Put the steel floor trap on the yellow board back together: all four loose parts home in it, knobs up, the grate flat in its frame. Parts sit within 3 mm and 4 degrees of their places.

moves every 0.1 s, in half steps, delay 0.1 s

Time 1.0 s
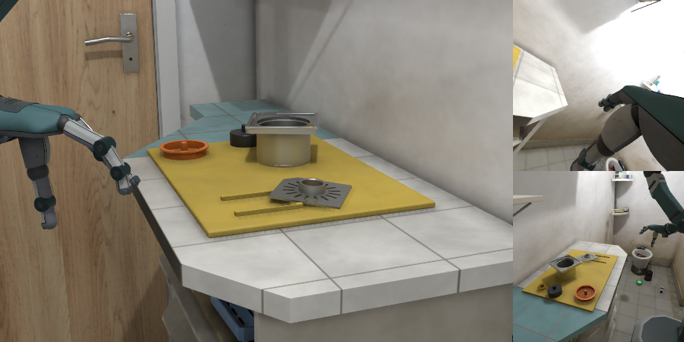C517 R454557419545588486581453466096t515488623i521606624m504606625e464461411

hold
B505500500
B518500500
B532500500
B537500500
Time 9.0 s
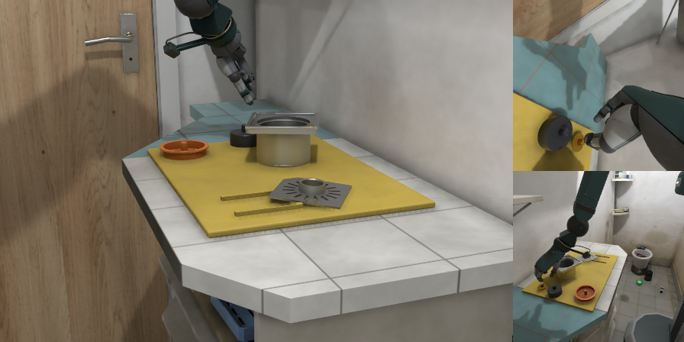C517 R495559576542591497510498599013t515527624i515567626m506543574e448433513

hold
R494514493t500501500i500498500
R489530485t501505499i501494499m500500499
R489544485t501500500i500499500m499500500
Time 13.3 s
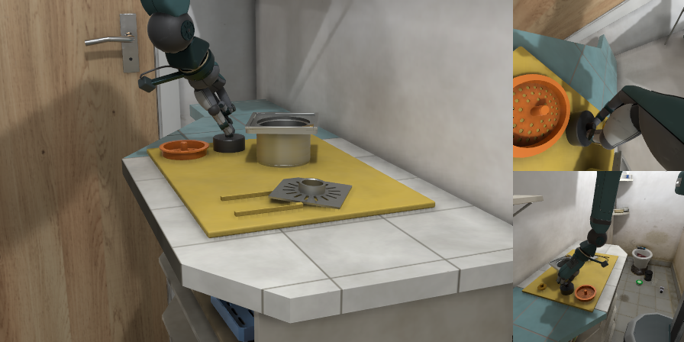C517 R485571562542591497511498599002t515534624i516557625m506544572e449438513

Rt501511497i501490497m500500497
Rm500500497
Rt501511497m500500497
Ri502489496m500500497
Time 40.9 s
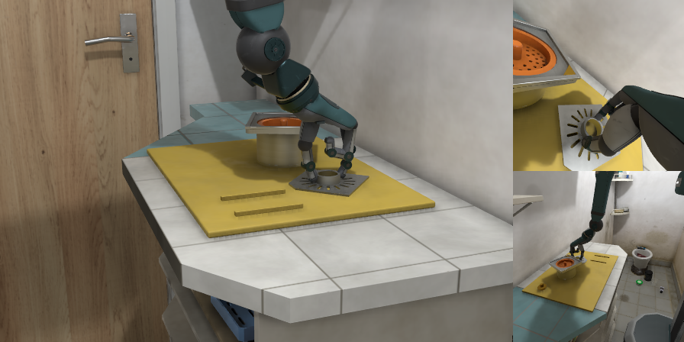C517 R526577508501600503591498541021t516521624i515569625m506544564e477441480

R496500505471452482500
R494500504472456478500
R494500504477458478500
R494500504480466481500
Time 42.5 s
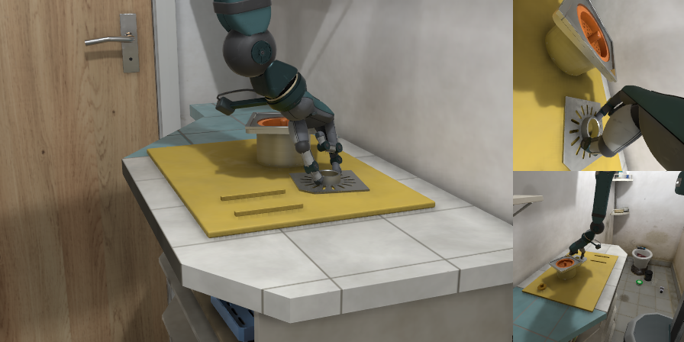C517 R526577508529593480561498580028t516517624i515574625m506545563e476442483

Rt499499500m500499509
R501498498503506503500m500500506
R503498497510520513500m500501504
R505496498520534521500
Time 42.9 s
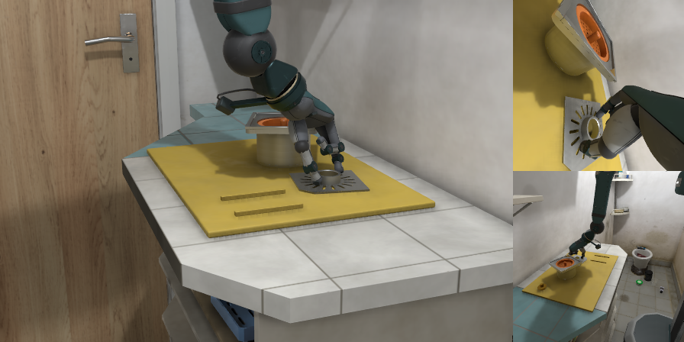C517 R526576508527594481563498577032t515515624i515579625m506543572e476441482

R508496497527544524500
R509498495532550523500m500500501
R507500494532552522500
R503500493536554519500
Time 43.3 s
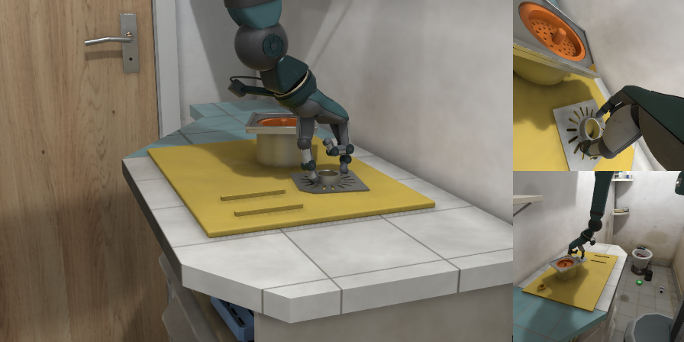C517 R527576508506600495586497552032t515515624i515579625m506544574e477440480

R501500492537554515500
R501502492539552511500
R499504491538548507500
R499506491535540503500
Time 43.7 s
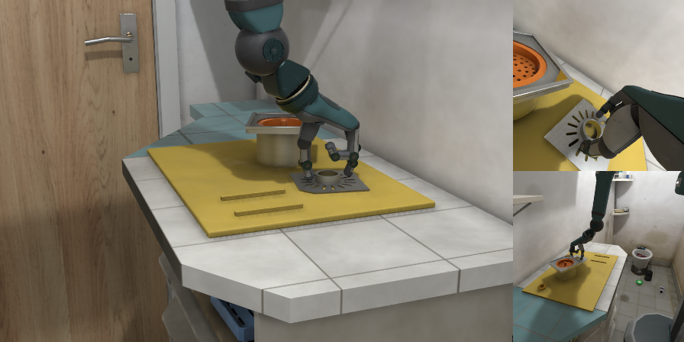C517 R527576507499597523599498514032t515515624i515579625m506544574e478442478

R499506493530532501500
R500504496522522500500
hold
hold
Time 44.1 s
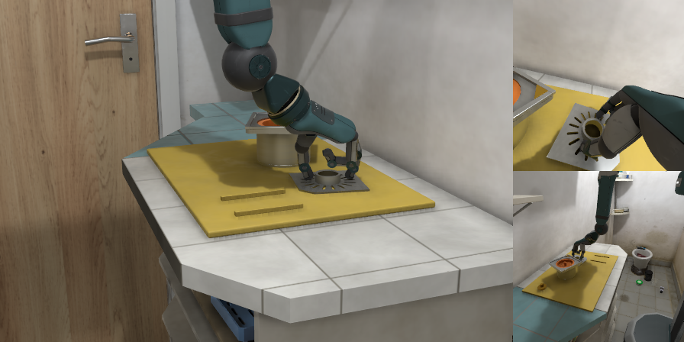C517 R527577507505591540600498493032t515515624i515579625m506544574e478445477

hold
Rt500505500i500495500
R501500498
Ri500495500
Rt500504500i500495500
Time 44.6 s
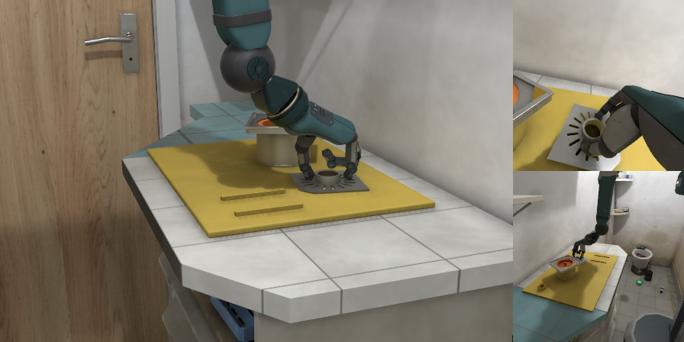C517 R527577507505591540600498493026t515518624i515575625m506544574e478445477

Rt500499500i500495500
R500500500i500496500
Ri500495500
Rt500501500i500499500
Rt500507499i501494499m500500499
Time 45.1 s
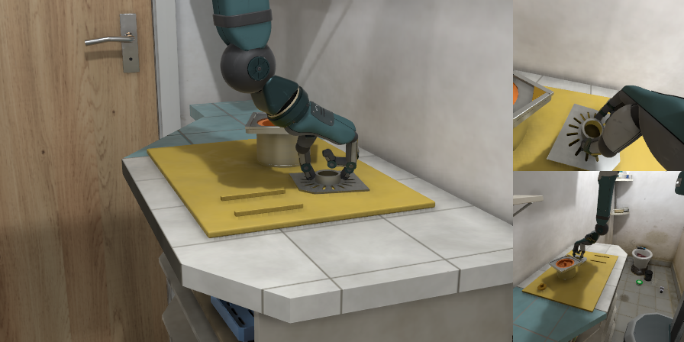C517 R527577507505591540600498493022t515519624i515569625m506544573e478445477

Rt501513498i502489497m500500497
Rt501516497i502485496
Rm500500497
Rt501516497i502485496m500500497
Rm500500497
R500500500498498499500m500500497
R499498502489488500500m500500497
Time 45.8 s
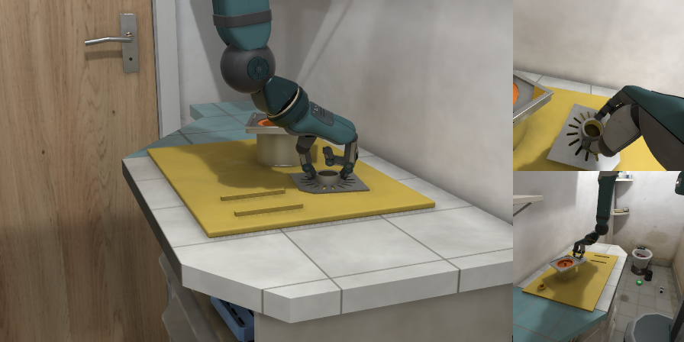C517 R527577507505592540600498493021t516520624i515568625m507544568e478445477

R500498504478478500500
R502498505470466499500m500500497
R503496508465458497500
R501498509464454494500
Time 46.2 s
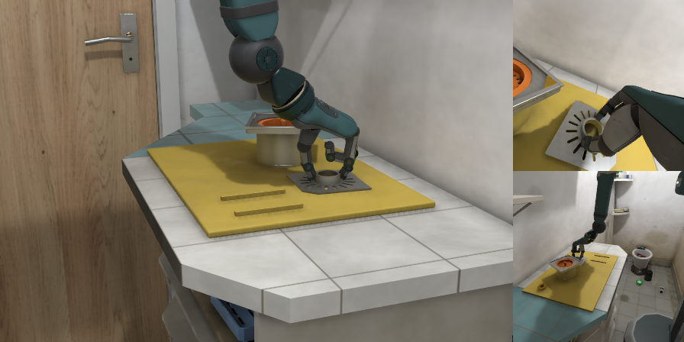C517 R527577507499598521599498517021t517520624i515568625m507544565e478442478

R499498508465454490500t499515497m500501498
R497498507468454487500
R497500507469452486500
R495500507471452482500
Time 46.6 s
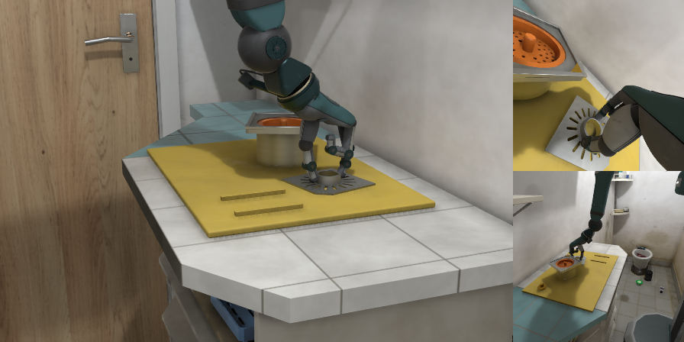C517 R527577508505600496587498550022t517520624i515568625m507545563e477441480

R494500504471454480500
R494500504473454476500
R494502504474454473500
R492502503477458471500
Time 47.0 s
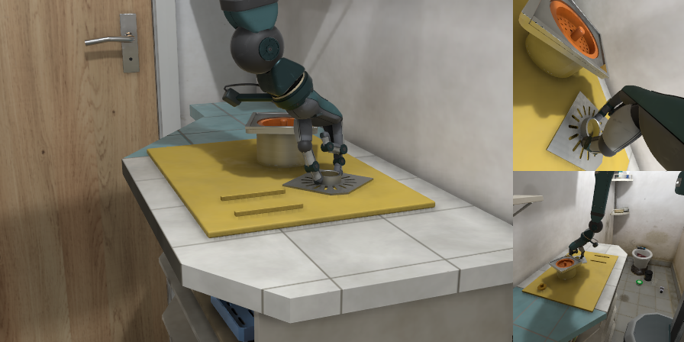C517 R526577508526595481564498577022t516520624i515568625m507545563e476442482

R493502501479464472500
R493502501484472474500
R496502500489478478500
R496502500494488489500
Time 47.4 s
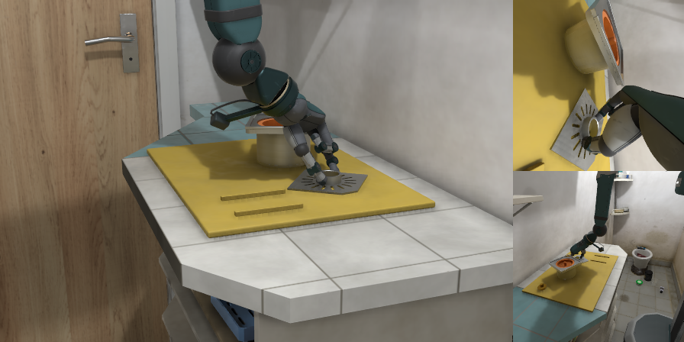C517 R526577508548585478545498589022t516520624i516568625m507545563e475444484

R498500499497496497500
hold
hold
R498500499498496495500
